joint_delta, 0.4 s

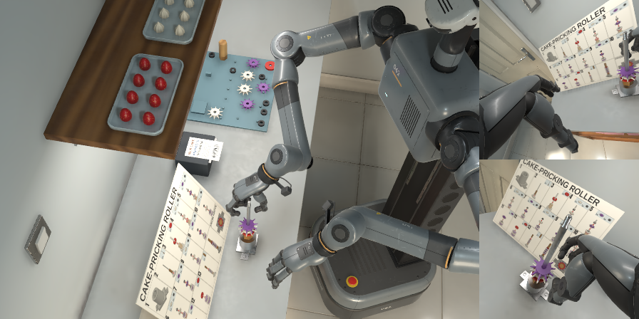R joints 65 33 -86 100 27 -70 113, 580 63 944, 5 24 -97, 98 -22 0, 25, tips 17 18 107, 27 75 109, 6 43 74, -13 40 66. L joints 21 93 -35 131 50 -54 61, 530 302 1049, 1 0 -100, -100 0 -1, 96, tips 17 13 122, 29 -106 123, 6 -107 125, -18 -107 121. Torso joints 736. Base. Camera 841 835 2437, -16 -53 -83, -96 28 1

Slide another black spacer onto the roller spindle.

R453656494636464522506492t500506500i500493499m500500500r500500500 L499501500500500501500500 B500500500
